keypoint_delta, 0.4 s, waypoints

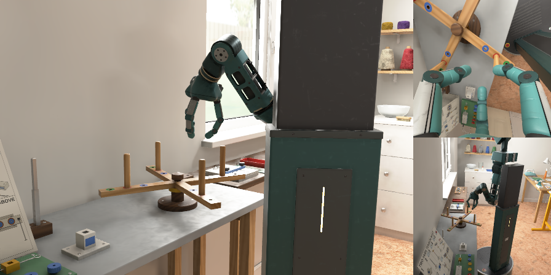R -24 163 1122, -16 99 3, 53 11 -84, 44, tips 0 -30 152, 26 15 153, -26 15 153. Base. Camera 412, 0 16 99, 100 -1 0

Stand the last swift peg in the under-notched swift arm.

R481490538502501498498501506t500501500i500500500m500500500 B500500500
